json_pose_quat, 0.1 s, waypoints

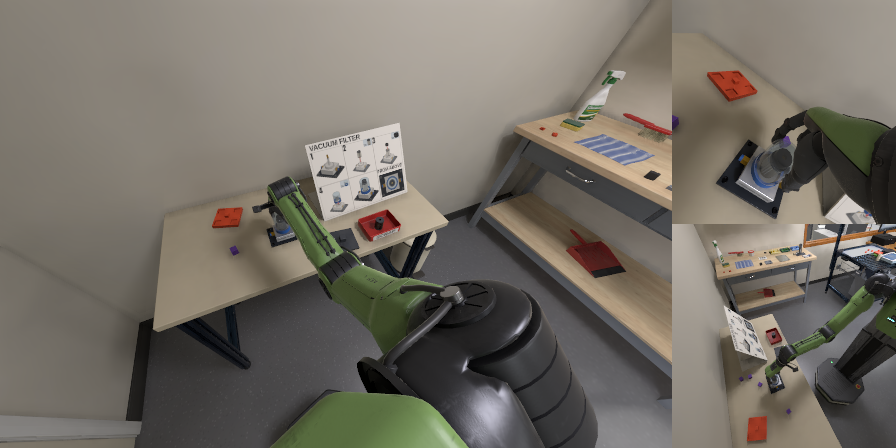R 687 -243 944, 0 0 -100, 97 -23 0, 24, tips -4 20 125, 36 72 126, 6 45 70, -10 41 63. Head -38 48. Camera 111 -49 1544, 53 -41 -74, -62 -79 0
{"arm": {"position": [0.687, -0.243, 0.944], "rotation": [0.000, -0.784, -0.621, -0.002], "gripper": 0.024, "thumb": [-0.004, 0.020, 0.125], "index": [0.036, 0.072, 0.126], "middle": [0.006, 0.045, 0.070], "ring": [-0.010, 0.041, 0.063]}, "head": [-0.664, 0.838]}

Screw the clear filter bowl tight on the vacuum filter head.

{"arm": {"rotation": [-0.002, -0.786, -0.618, -0.002], "gripper": 0.018, "thumb": [0.019, 0.028, 0.123], "index": [0.017, 0.064, 0.124], "middle": [0.006, 0.045, 0.069], "ring": [-0.010, 0.041, 0.062]}, "head": [-0.661, 0.838]}
